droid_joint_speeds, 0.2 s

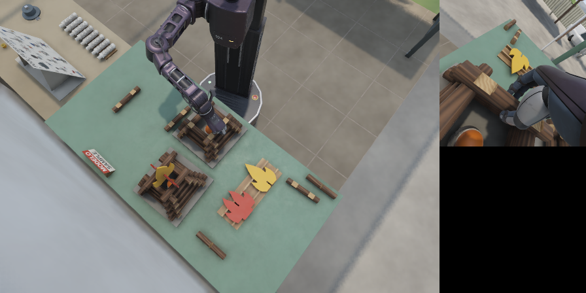R joints 97 12 -103 80 101 -44 -3, 526 123 137, 0 0 -100, 36 93 -1, 21, tips 12 22 104, 19 56 105, 5 56 105, -9 36 47, -18 35 42. Torso joints 612. Base. Camera 939 285 1225, -29 -11 -95, -36 93 0

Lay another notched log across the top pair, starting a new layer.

[0.00, 0.00, 0.00, 0.00, 0.00, 0.00, 0.00, 0.69, -0.005, -0.044, 0.008, 0.002, 0.033, 0.005, 0.001, 0.031, 0.005, 0.000, 0.000, 0.000, 0.000, 0.000, 0.000, 0.000, 0.000, 0.000, 0.00]
